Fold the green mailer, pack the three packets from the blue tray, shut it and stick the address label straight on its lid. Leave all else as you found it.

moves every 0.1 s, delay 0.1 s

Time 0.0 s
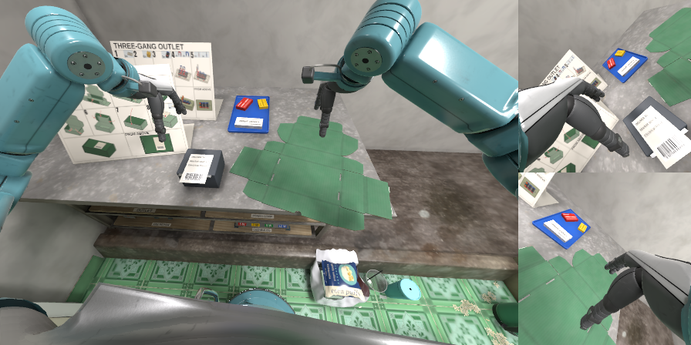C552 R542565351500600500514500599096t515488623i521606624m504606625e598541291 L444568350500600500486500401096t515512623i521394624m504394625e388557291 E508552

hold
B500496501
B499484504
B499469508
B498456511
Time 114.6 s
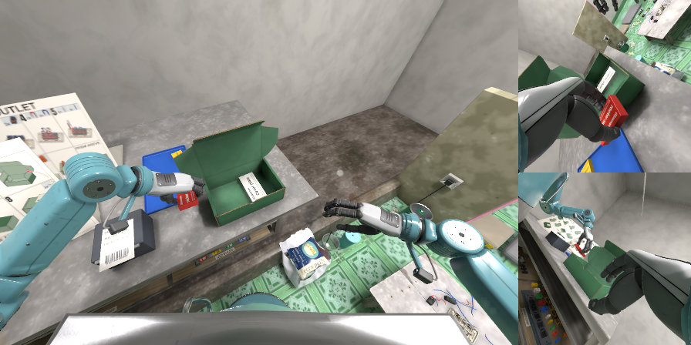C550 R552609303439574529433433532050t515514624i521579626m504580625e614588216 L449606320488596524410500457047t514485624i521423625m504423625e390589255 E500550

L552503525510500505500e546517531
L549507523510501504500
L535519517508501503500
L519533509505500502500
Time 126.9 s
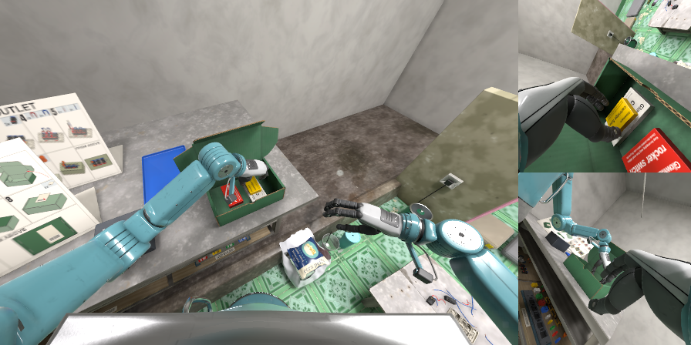C550 R552609303439574529433433532050t515514624i521579626m504580625e614588216 L495617345486594530410500456050t515486624i521421626m503421625e426595281 E500550

L460476477498500499500
L448490471497500499500e456502474
L442498467496500499500
L442499466496500499500
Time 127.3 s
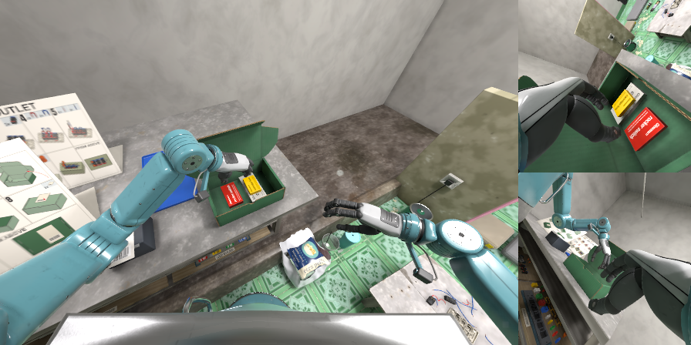C551 R552609303439574529433433532050t515514624i521579626m504580625e614588216 L480606336487595527410500456050t515486624i521420626m504421625e413593277 E500550

L441500469497497498500
L440502472497492498500
L438505479498483497500e458484445
L438509486498475496500e469486443
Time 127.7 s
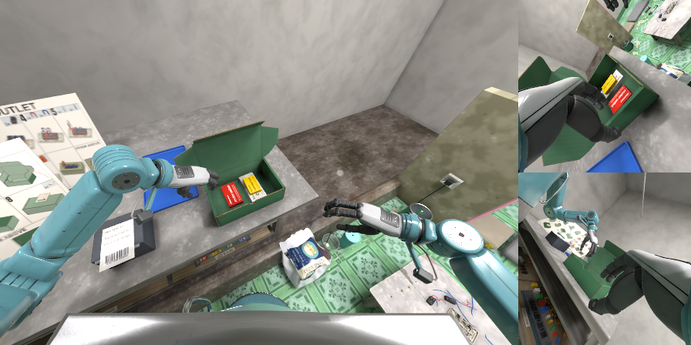C550 R552609303439574529433433531050t515514624i521579626m504580625e614588216 L455606323489597523413501451050t515486624i521420626m504421625e392589258 E500550

L445511492499469496500
L454511497500466496500
L466511501500464496500
L476511504500464496500
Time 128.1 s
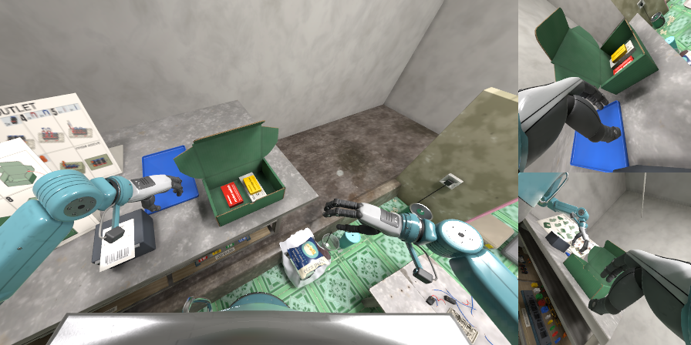C550 R552609303439574529433433531050t515514624i521579626m504580625e614588216 L432610319487598516440505420050t515486624i521420626m504421625e383585237 E500550

L483510506500464496500
L486510507500465496500
L488510508500465496500
L489510508500465496500
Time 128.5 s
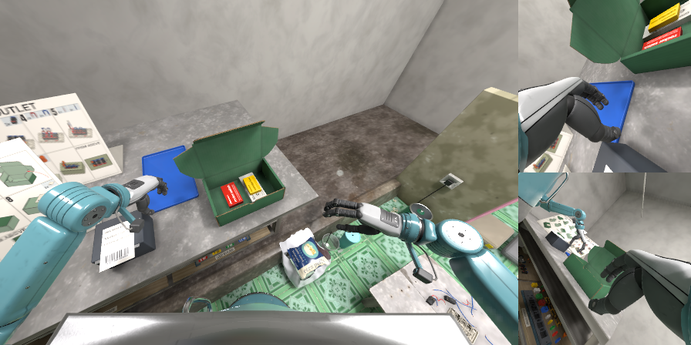C550 R552609303439574529433433532050t515514624i521579626m504580625e614588216 L424613320487599510482507402050t515486624i521420626m504421625e392594234 E500550

L489510508500465496500
L490509507500467496500
L494505504500479498500
L498502501500492500500
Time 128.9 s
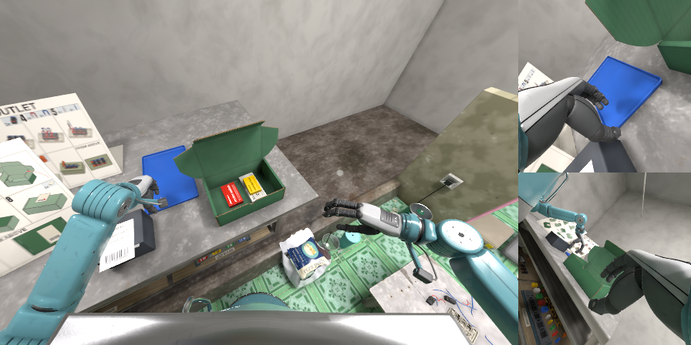C550 R552609303439574529433433532050t515514624i521579626m504580625e614588216 L419618323490599504532507406050t515486624i521420626m504421625e405603239 E500550

L500500500
hold
L501501500t500497500i500503500m500503500
L500510499t500491500i500509500m500508500
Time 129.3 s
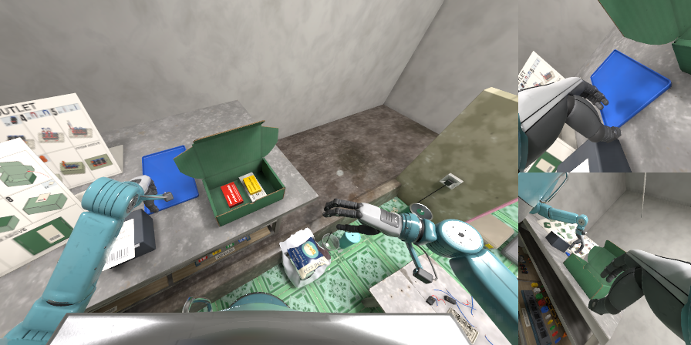C550 R552609303439574529433433532050t515514624i521579626m504580625e614588216 L418619324491600502544506411050t515486624i521420626m504421625e407604240 E500550

L500518499t500488500i500512500m500512500
L500520499t500496500i500505500m500504500
L501517500t500496499i500503499m500501499
L501516500t500501500i500503500m500502500
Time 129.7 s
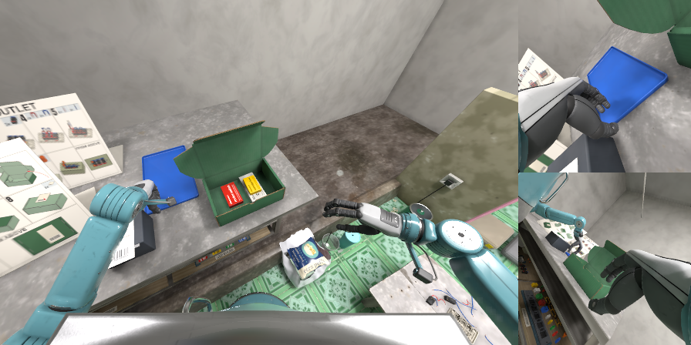C550 R552609303439574529433433532050t515514624i521579626m504580625e614588216 L418623323491600502544506410033t515478624i521430626m504429625e407604237 E500550

L500514500t500497500m500505500
L500509499m500504500
Lt500496500m500503500
Lt500498500i500503500m500501500
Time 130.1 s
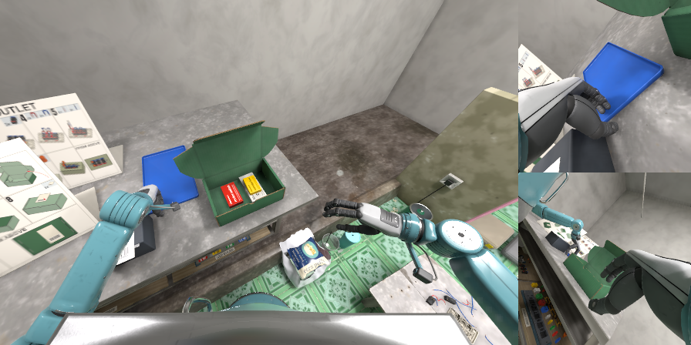C550 R552609303439574529433433532050t515514624i521579626m504580625e614588216 L418630323491600502544506410028t515476624i521433626m504433625e408605235 E500550

Lt500495499i500505499m500502500
Lt501491498i500509498m500503499
Lt501487497i500510497m500505499
Lt501488497i500509498m500505499
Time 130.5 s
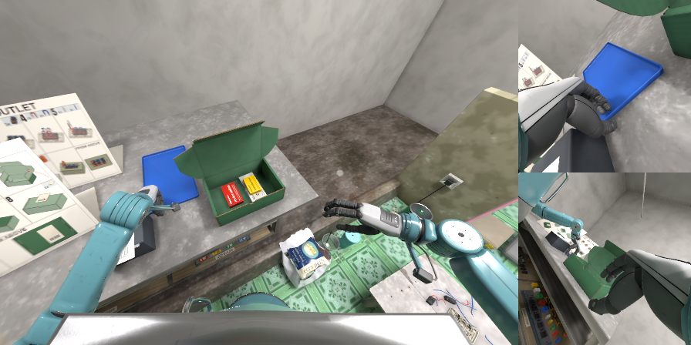C550 R552609303439574529433433532050t515514624i521579626m504580625e614588216 L418630323491600502544506410019t516471623i521438625m504435625e408605235 E500550

Lt500491498m500505499
Lt499505503i500498502m500502501
Lt499511503i500493502m500502501
Lm500502502
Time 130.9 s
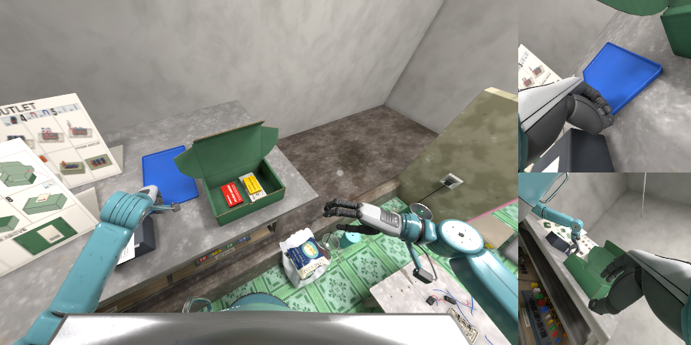C550 R552609303439574529433433532050t515514624i521579626m504580625e614588216 L418630323491600502544506410003t516461622i521445624m505440624e408605235 E500550

Lm500504501
Lm500505500
Lm500506499
Lm500506499
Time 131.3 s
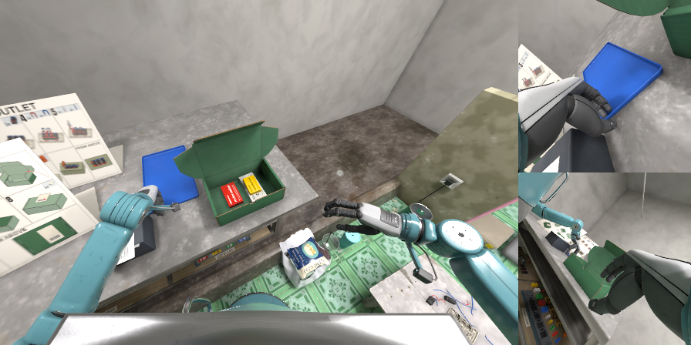C550 R552609303439574529433433532050t515514624i521579626m504580625e614588216 L418630323491600502544506410015t515471624i521438625m505444626e408605235 E500550

Lt500493499i500503499m500502499
Lt501487497i500506498m500502498
Lt501483495i500510497m500503497
Lt501487496m500503498
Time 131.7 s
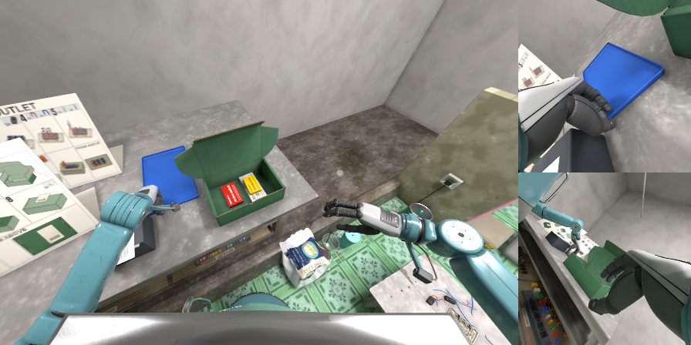C550 R552609303439574529433433532050t515514624i521579626m504580625e614588216 L418630323491600502544506410007t515466623i521441624m504448625e408605235 E500550

Lt501492498m500504499
Lm500506498
Lt501492498
Li500503499m500507497
Lt501491497
Li500504499
L499500502m501507497
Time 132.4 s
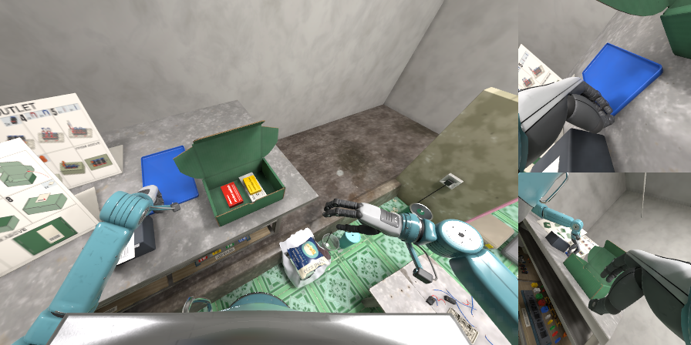C550 R552609303439574529433433532050t515514624i521579626m504580625e614588216 L418630323491600502544506410000t516461623i521447623m504448625e408605235 E500550

L496500507t501490497
L492500514
L487500523
L484500530
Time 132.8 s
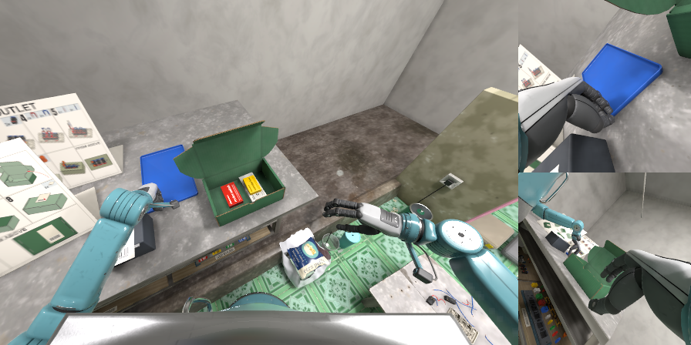C550 R552609303439574529433433532050t515514624i521579626m504580625e614588216 L417630326491600502544506410000t516462623i521448623m504448625e408605237 E500550

L482500534
L481500534
L481500534
L481500534
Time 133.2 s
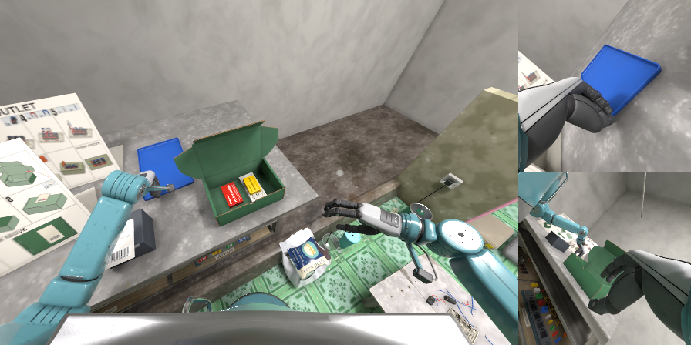C550 R552609303439574529433433532050t515514624i521579626m504580625e614588216 L410630338491600502544506410000t516461623i521447623m504448625e407603248 E500550

L482500533
L483500532
L486500526
L490500518
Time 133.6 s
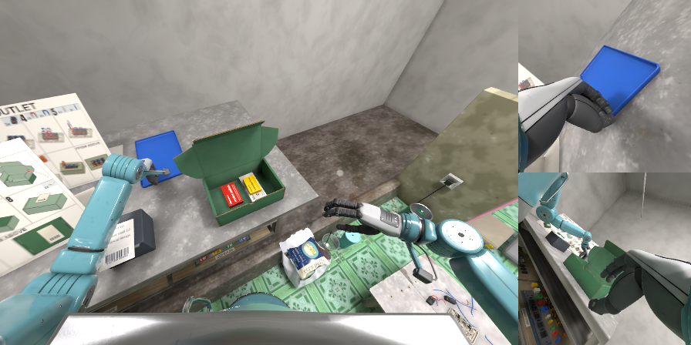C550 R552609303439574529433433532050t515514624i521579626m504580625e614588216 L402630353491600502544506410000t516461623i521447623m504449625e407599260 E500550

L494500509
hold
L500500500
hold
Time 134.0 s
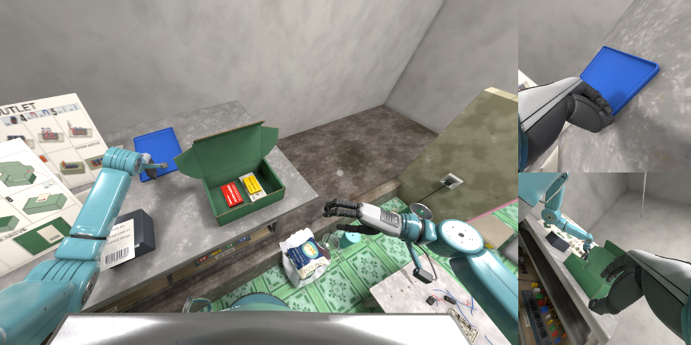C550 R552609303439574529433433532050t515514624i521579626m504580625e614588216 L399630358491600502544506410000t516461623i521447623m504449625e407597264 E500550

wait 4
Lt500489496i499504499m500507497
hold
hold
Lt500495498i500502499m501504498
L500499500t501500500i501500500m501500500
Lt500501500i501499500m500499500
L500498500t500501500i500498500m500498500
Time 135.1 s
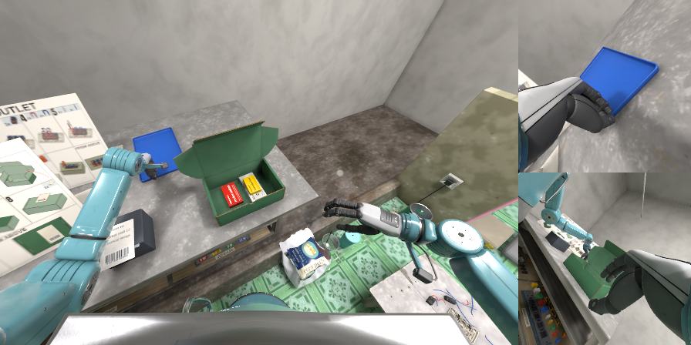C550 R552609303439574529433433532050t515514624i521579626m504580625e614588216 L399630358491600502544506410000t516463623i521447624m505448625e407598264 E500550

L500495500t500502500i500497500m500497500
L500491500t500502500i500497500m500497500
L500480496t500509500i500489501m500487500
L500468491500502499500t499515501i500483502m500484500
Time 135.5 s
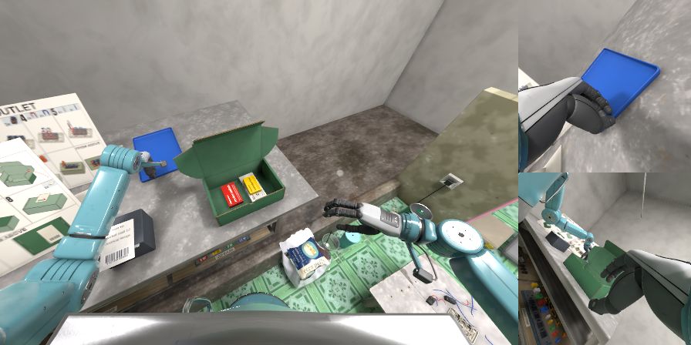C551 R552609303439574529433433532050t515514624i521579626m504580625e614588216 L399627358491600502544506410005t516465623i521444624m504445625e407597264 E500550

L505464484502511498500t499520501i500479502m500481500
L512467478505520496500i500484501m500485500
L518475474507527495500i500492500m500490500e474495466
L521482473507531495500e474494464
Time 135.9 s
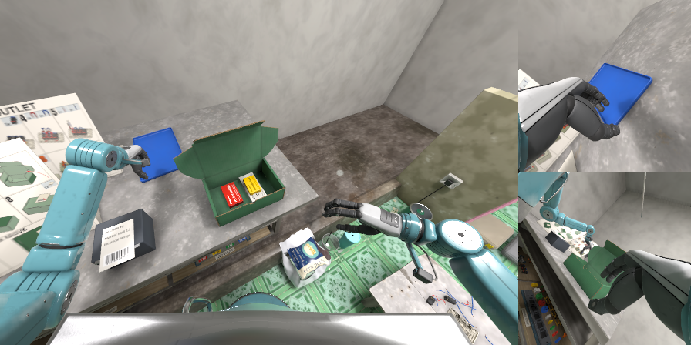C550 R552609303439574529433433532050t515514624i521579626m504580625e614588216 L402613351495600509526510404045t515484625i521422626m504424625e401596259 E500550

L522486473507533495500
L522487474507533494500m500499500
L522486475508532493500
L522486475508532493500
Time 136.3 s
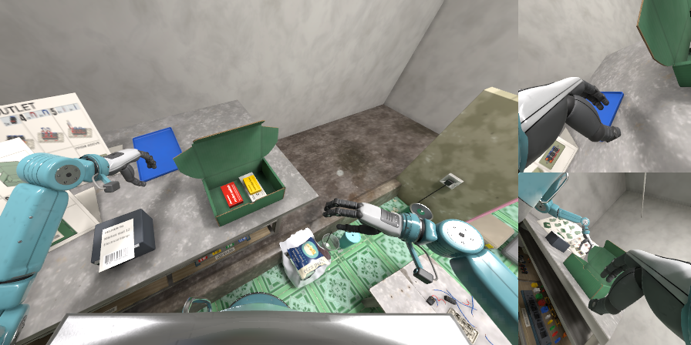C550 R552609303439574529433433531050t515514624i521579626m504580625e614588216 L412606340509598518481520404050t515486624i521421625m504421625e391592245 E500550

L521486475508533494500e490491485
L521486476507533494500e494494492
L521486476507532494500e497497498
L521487476507532494500
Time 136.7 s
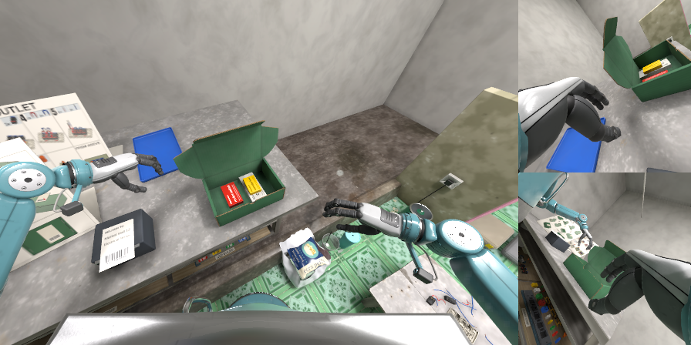C550 R552609303439574529433433532050t515514624i521579626m504580625e614588216 L422600330526594521442533425050t515486624i521421625m504421625e386589238 E500550

L521487476507533494500
L522486477507533493500
L522486477507533493500
L520488478507530494500
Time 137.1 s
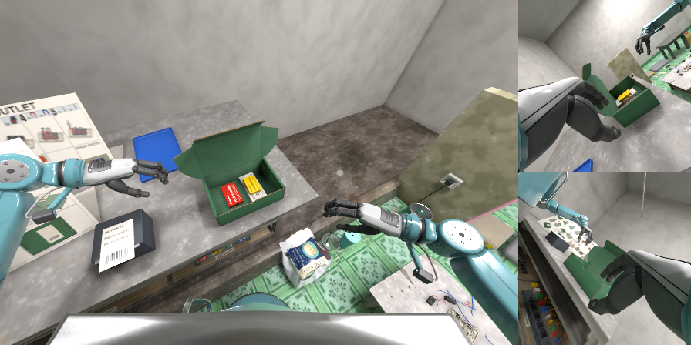C550 R552609303439574529433433532050t515514624i521579626m504580625e614588216 L432594319543589514419545463050t515486624i521421625m504421625e386588240 E500550

L513492486505519496500
hold
hold
L500501500499500500500
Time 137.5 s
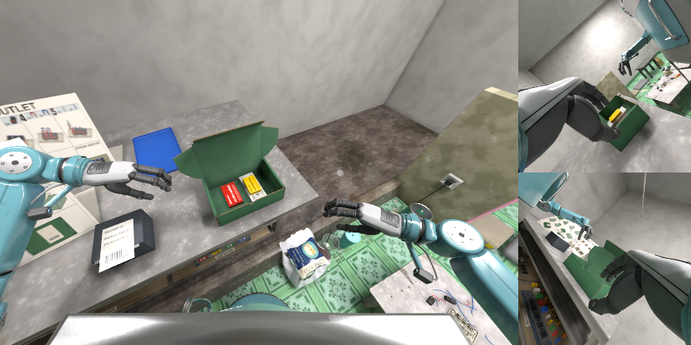C550 R552609303439574529433433532050t515514624i521579626m504580625e614588216 L436591314549587509415550485050t515486624i521421625m504421625e387588245 E500550

B500500501
B500496508
B501490522
B502484537
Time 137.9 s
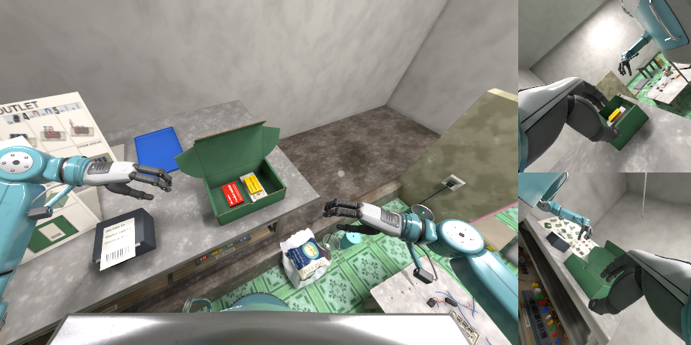C550 R553609303439574529433433532050t515514624i521579626m504580625e614588215 L437591314549587509415550485050t515486624i521421625m504421625e387588246 E500550

B503478551
B503474561
B504471567
B504470570
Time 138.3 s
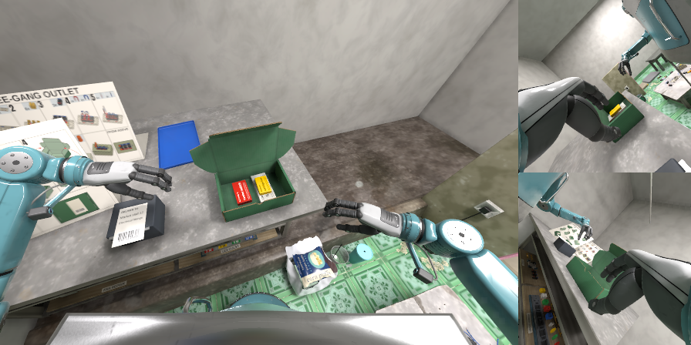C550 R552609303439574529433433532050t515514624i521579626m504580625e612588213 L436591314549587509415550485050t515486624i521421625m504421625e386588248 E500550

B504471569
B504473563
B503477554
B502482543
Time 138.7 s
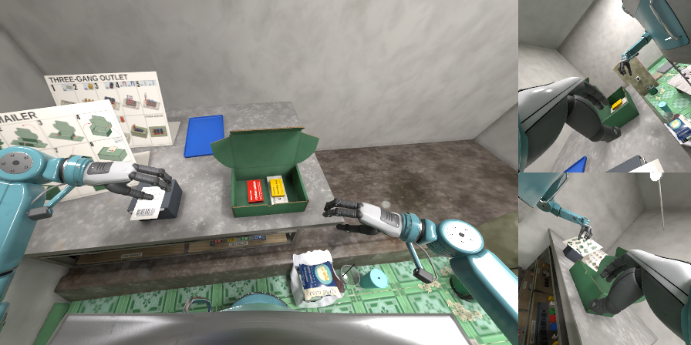C550 R552609303439574528433433531050t515514624i521579626m504580625e612588213 L436591314549587509415550485050t515486624i521421625m504421625e386588247 E500550

B501488529
L499500500 B501495513
hold
hold
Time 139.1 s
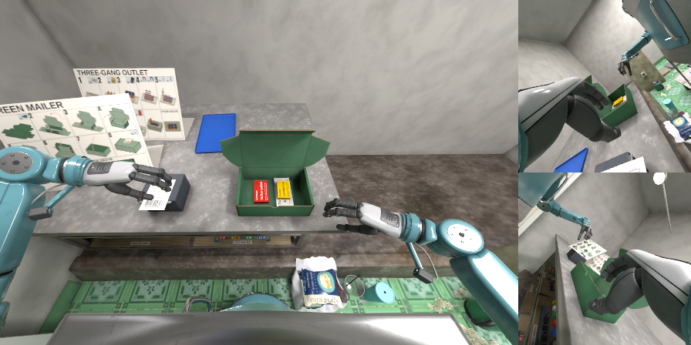C550 R552609303439574528433433531050t515514624i521579626m504580625e614588216 L436591314549587509415550485050t515486624i521421625m504421625e386588245 E500550

hold
hold
hold
hold
R513489519499495496500 L515500514
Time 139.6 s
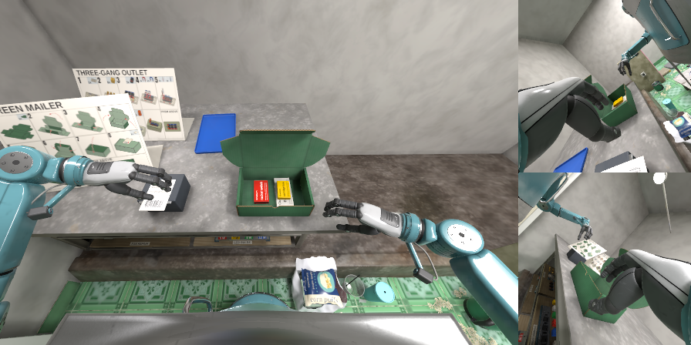C550 R552609303439574529433433532050t515514624i521579626m504580625e614588216 L436591314549587509415550485050t515486624i521421625m504421625e387588245 E500550

R526477538498490493500 L530500528
R533472548497488491500 L538500537501501500500
R531472547497488491500 L536499536503503500500
R526472544500487491500 L531495533506507500500
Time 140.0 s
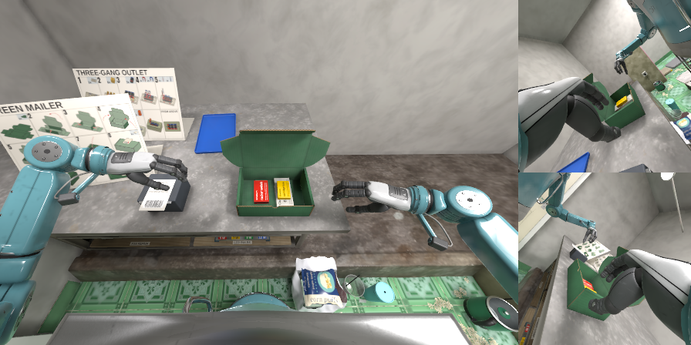C551 R561602315442579520425439525050t515514624i521579626m504580625e621583233 L446591323549587508414550486050t515486624i521421625m504421625e391589255 E500550

R520473544503485492500 L527493532509512500500
R509476544508481494500 L523491531512517499500
R496479542514477496500 L519490530515520499500
R485481537518474498500 L517489528516521499500
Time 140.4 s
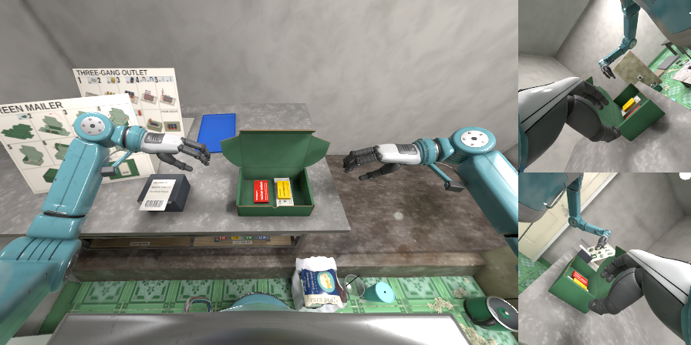C551 R570591333448585510415447504050t515514624i521579626m504580625e619577262 L458589337551585510414551506050t515486624i521421625m504421625e401587274 E500550

R481483534519473499500 L516489528516521500500
R480485533519474500500 L516489528516522500500
R480486531519475500500 L516489527516521500500
R486490521513482500500 L511492518511514500500
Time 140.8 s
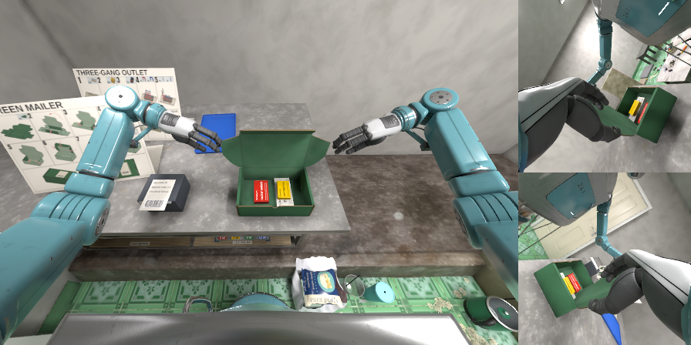C551 R562584348445583511422453459050t515514624i521579626m504580625e604569288 L466584349556582512423546544050t515486624i521421625m504421625e413576292 E500550

L504496507505506500500
hold
R501500500
hold
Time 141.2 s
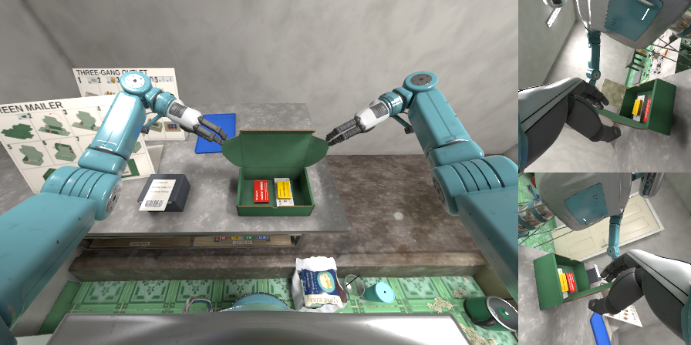C551 R559582353443581511430459441050t515514624i521579626m504580625e596561297 L469582354558581513430541558050t515486624i521421625m504421625e418569299 E500550

hold
hold
R494508501 L506508501
R488516503501500500500 L511516503
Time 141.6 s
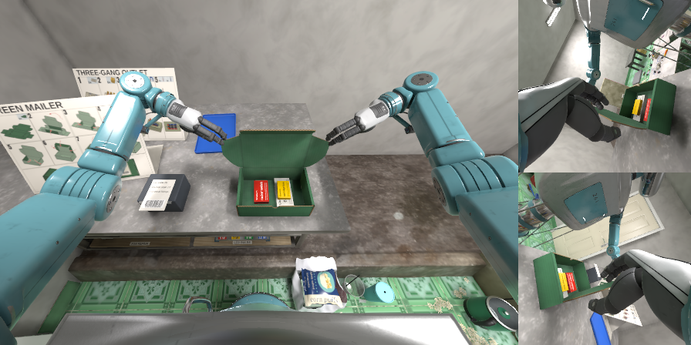C550 R559582353443581512430459442050t515514624i521579626m504580625e596561297 L468582354558581513429541558050t515486624i521421625m504421625e418569299 E500550

R486519503 L513520503
R488518503 L512518503
R489517502 L512516503
R489515502 L510514503
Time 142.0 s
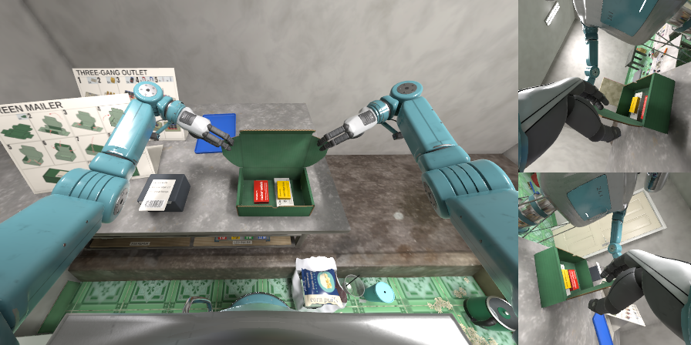C551 R554589355443581513430460441050t515514624i521579626m504580625e593564297 L473589355558581513430541558050t515486624i521421625m504421625e422571299 E500550

R493510502 L506509502
L502504500
hold
L500500500
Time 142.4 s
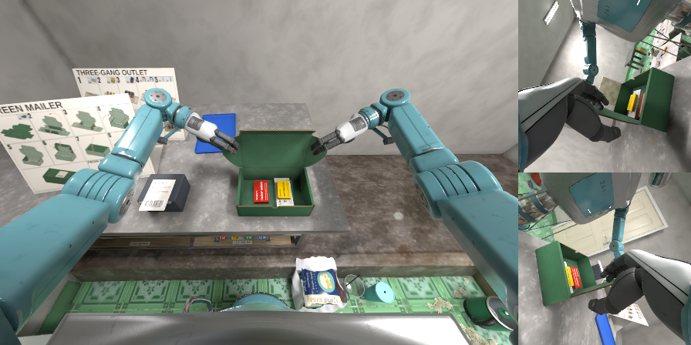C551 R551593355443581513430460441050t515514624i521579626m504580625e591566298 L476593356558581513430541558050t515486624i521421625m504421625e424572299 E500550

hold
Rt500503500i500497500m500498500 Lt500497500i500503500m500503500
Rt500505500i500495500m500496500 Lt500495500i500505500m500505500
Ri500495500m500496500 Lt500495500i500505500m500505500
Rt500504500i500495500m500496500 Lt500495500i500505500m500505500
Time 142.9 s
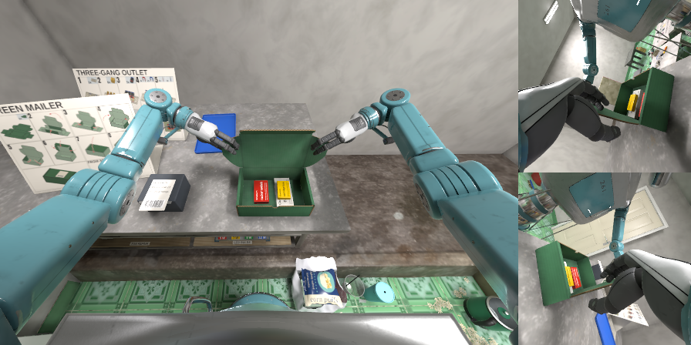C550 R551593355443581513430460441046t515516624i521577626m504578625e591566298 L476593356557581513429541558046t515484625i521423626m504423625e424572299 E500550

Rt500504500i500494500m500496500 Lt500496500i500506500m500505500
Rt500504500i500494500m500496500 Lt500496500i500505500m500505500
Rt500504500i500494500m500496500 Lt500496500i500506500m500501500
Rt500504500i500494500m500496501 Lt500495500i500506500m500499500
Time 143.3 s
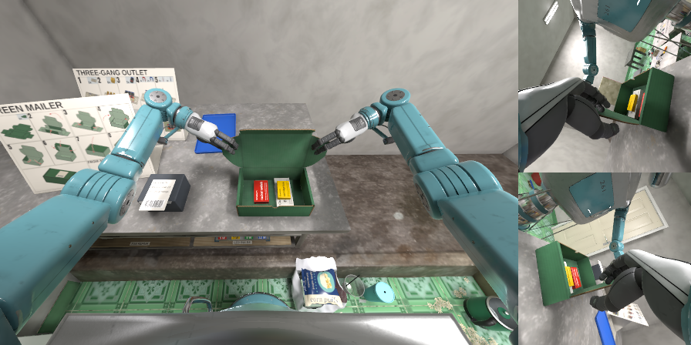C550 R551593355443581513430460441036t515521624i521570626m504573625e591566298 L476593356558581513429541558034t515479625i521430626m504429626e424572299 E500550

Rt500504500i500494500m500496501 Lt500495500i500506500
Rt500504500i500494500m500495500 Lt500495500i500506500
Rt500504500i500494500m500494500 Lt500495500i500506500
Rt500504500i500494500m500499500 Lt500495500i500506500
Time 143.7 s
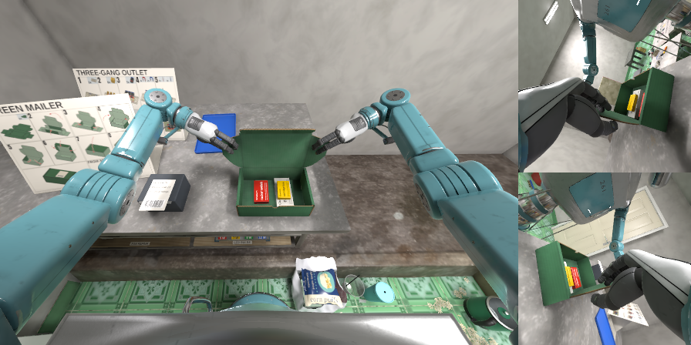C550 R551593355443581513430460441026t515525624i521563626m504569626e591566298 L476593356557581513429541558026t515474625i521437626m504428626e424572299 E500550

Rt500505500i500494500 Lt500495500i500506500
Rt500505500i500494500 Lt500495500i500506500
Rt500499500i500493500 Lt500499500i500506500
Rt500505499i500496499m500497499 Lt500498499i500503499m500501499
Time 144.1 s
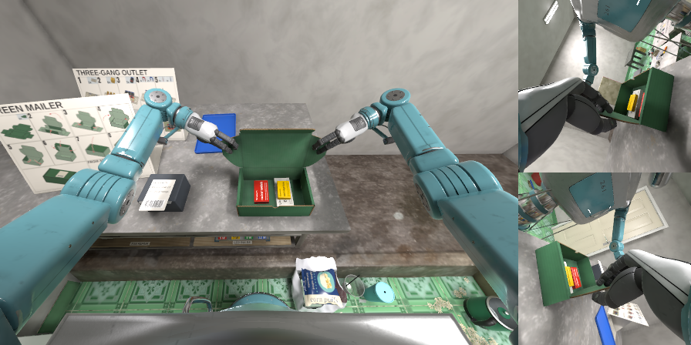C551 R551593355443581513430460441017t515530625i521556626m504568626e591566298 L476593356557581513429541558018t515469625i521444626m504427626e424572299 E500550

Rt501517495i499490495m500492498 Lt501490497i499506497m500504499
Rt503528489i499484490m500489496 Lt502484495i499508496m500506499
Rt503521492i499489493 Lt502486496m500505499
Rt504520491i499489493m500491496 Lt502487495i499508496m500505498
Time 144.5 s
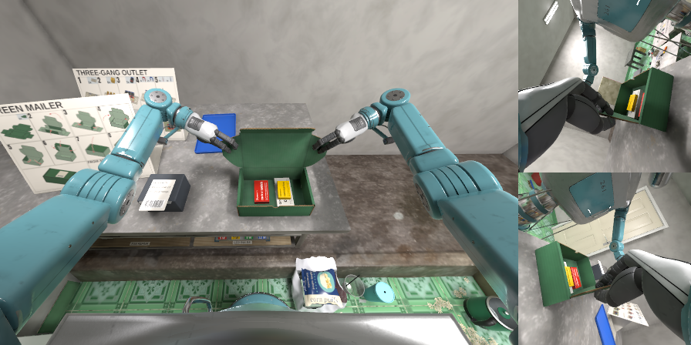C551 R551593355443581513430460441005t514536623i520548624m504564625e591566298 L476593356557581513429541558010t515464623i521449624m504430625e424572299 E500550

Rt505521491i499487493m501491496 Lt503485494i499510495m500505498
Rt507522490i501485492 Lt503482493i499512494m500506498
Rt508524489i502483492m501492497 Lt505480491i500514493m500506498
R499500498m500491497 L500499498t506477490i500515492m500506498
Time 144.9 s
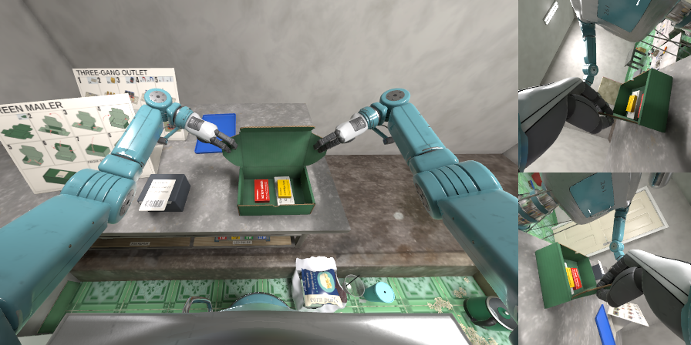C551 R551593355443581513430460441002t512538622i519549623m505562624e591566298 L476593356558581513430541558005t513462623i520450624m504432624e424572299 E500550

R499499496499500500500 L500499495500500501500t507476489i501517491m500506498
R499500495499501499500t508525489e507503495 L501499494499500501500t509475489i502519491m500504499
R499500495499502499500e509504494 L502500494
R498500495498503499500 L502500495499498501500t508475488m500505499
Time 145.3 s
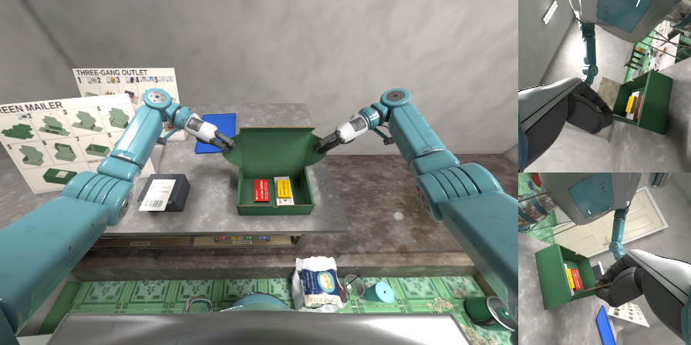C551 R551593354444582512429460442001t513538622i520547623m505560624e592567297 L476593354557581513429540558002t512461622i520451623m505436623e423573298 E500550

R497500495498504499500 L503500495498496502500
R497499496498505499500 L503499494497494502500t508473488m500506499
R496499495498507499500 L504499494498493501500
R496499495498508499500 L505499494498492501500
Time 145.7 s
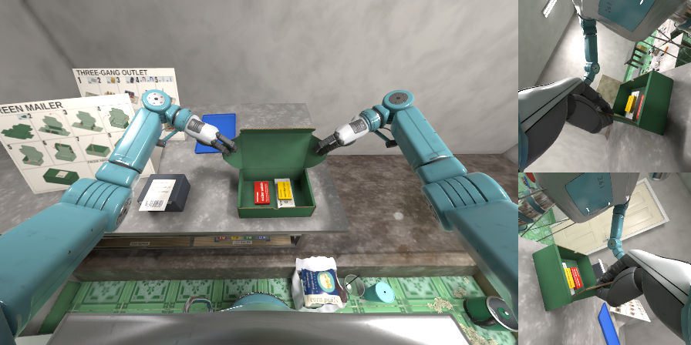C551 R550593352446583513426460447001t513538622i520548623m505560624e595570293 L477593352554583513425540553001t513461623i521452623m505436623e421576295 E500550

R496499496498508499500t508526488i499483491 L505499494498491501500
R497499498 L504500496498494501500
R498500499
hold
